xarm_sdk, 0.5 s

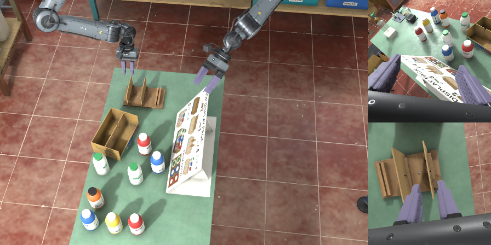R 209 -146 154, 34 -5 -94, -15 -99 0, 28. L 511 189 423, 60 -58 -55, -80 -37 -48, 94. Base. Camera 1597 109 1857, -54 0 -84, 3 100 -2
right.set_servo_cartesian([208.7, -145.8, 154.2, 180.0, -20.0, -8.4])
right.set_gripper_position(252)
left.set_servo_cartesian([510.8, 189.3, 423.4, -139.0, -42.9, -95.8])
left.set_gripper_position(850)
base.move(0.0, 0.0, 0.0)

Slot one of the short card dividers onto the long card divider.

right.set_servo_cartesian([220.2, -146.7, 98.3, 180.0, -20.0, -8.4])
base.move(0.1, 0.0, 0.0)
